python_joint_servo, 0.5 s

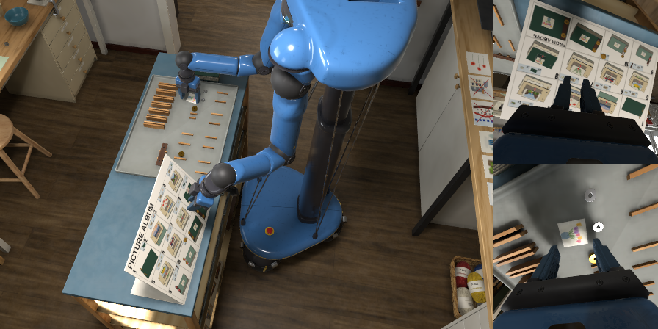R joints -3 7 91 0 -98 -71, 478 -194 35, 0 0 -100, -96 28 0, 64. L joints 49 -6 133 23 -106 -39, 371 422 210, 50 0 -87, 0 100 0, 22. Torso joints 802. Base. Camera 155 1089 1510, 3 -54 -84, -100 -6 1
right.servo_j([-0.055, 0.118, 1.596, -0.002, -1.716, -1.232])
right.gripper.move(0.064)
left.servo_j([0.856, -0.104, 2.325, 0.402, -1.842, -0.676])
left.gripper.move(0.022)
torso.move(0.802)
base.move(0.000, 0.000, 0.000)

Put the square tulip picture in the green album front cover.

right.servo_j([-0.055, 0.118, 1.537, -0.002, -1.655, -1.232])
